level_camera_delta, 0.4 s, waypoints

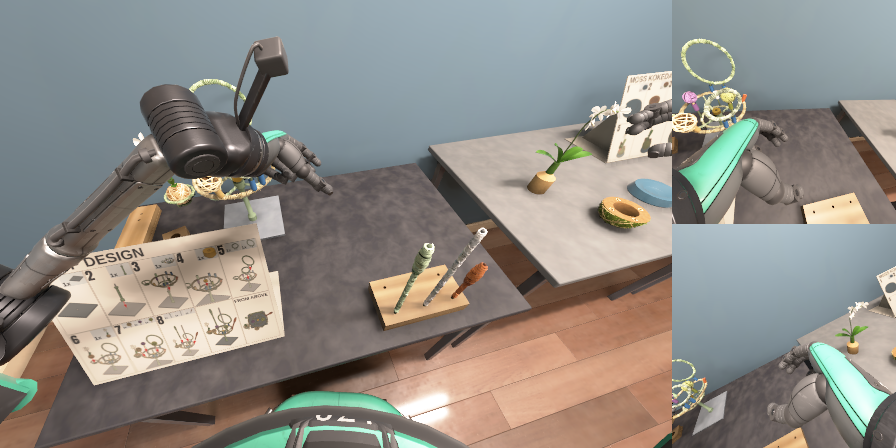R 397 153 281, -78 54 33, 38 0 92, 53, tips 15 13 124, 24 81 125, 7 81 125, -10 40 66, -21 39 59. L -32 255 336, 67 73 14, 33 -12 -94, 69, tips 15 -5 125, 24 -89 125, 6 -89 125, -10 -40 66, -21 -39 60. Base. Head 3 45. Camera 638, 0 75 66, 100 0 0

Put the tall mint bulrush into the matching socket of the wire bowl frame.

R500500500500500500501t500500500i500500500m500500500r500500500l500500500 L597592444506548500501t500500500i500500500m500499500r500500500l500500500 E500499
